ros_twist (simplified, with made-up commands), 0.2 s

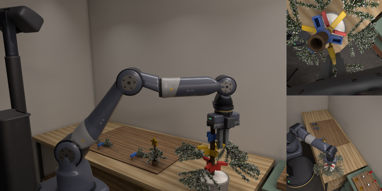R 386 -484 234, 0 1 -100, 86 -52 -1, 11. Base. Camera -466 -814 590, 76 63 -18, 63 -77 -4

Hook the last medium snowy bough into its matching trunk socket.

twist: {linear: {x: -0.002, y: 0.010, z: 0.001}, angular: {x: 0.00, y: 0.00, z: 0.00}}
gripper: {position: 0.000}
cmd_vel: {linear: {x: 0.000, y: 0.000}, angular: {z: 0.00}}
